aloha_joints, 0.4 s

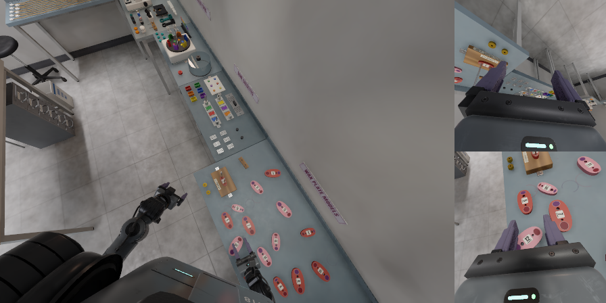R joints 2 38 -114 91 59 -10 -151, 96 -88 85, 59 53 -61, 66 -75 -1, 53. L joints -52 14 0 128 -1 -50 1, 230 291 183, 44 5 -90, 19 97 14, 94. Torso joints 657. Base. Camera 213 18 984, 34 11 -93, 32 -95 0
[-0.905, 0.246, 0.003, 2.231, -0.009, -0.877, 0.013, 1.00, 0.036, 0.671, -1.992, 1.590, 1.034, -0.181, -2.640, 0.56, 0.657, 0.000, 0.000, 0.000]

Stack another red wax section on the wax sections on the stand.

[-0.904, 0.246, 0.003, 2.231, -0.007, -0.877, 0.012, 1.00, -0.148, 0.680, -2.018, 1.427, 1.195, -0.029, -2.584, 0.56, 0.657, 0.000, 0.000, 0.000]
